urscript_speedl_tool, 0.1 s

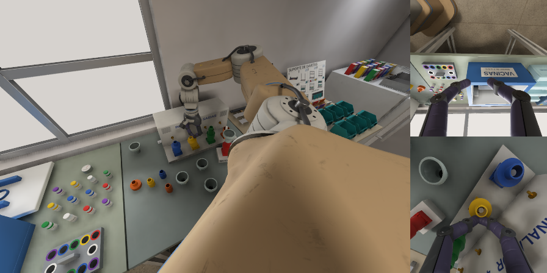R -58 505 500, 0 100 0, -85 0 53, 0, tips 0 -6 143, 0 4 144. L -528 389 -224, -21 91 36, -87 0 -50, 30, tips 0 24 146, 0 -23 146. Base. Head -61 45. Camera 612, 0 71 70, 100 0 0

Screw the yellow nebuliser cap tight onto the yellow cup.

speedl(in_tool([0.000, 0.000, 0.000, 0.00, 0.00, -0.34]), a=5) # right
rq_move(255) # right
set_thumb([0.000, -0.270, 0.196]) # right
set_index([0.000, 0.381, 0.330]) # right
speedl(in_tool([0.000, 0.000, 0.000, 0.00, 0.00, 0.00]), a=5) # left
rq_move(194) # left
set_thumb([0.000, 0.000, 0.000]) # left
set_index([0.000, 0.000, 0.000]) # left
set_base([0.000, 0.000, 0.00])
set_head([0.00, 0.00])
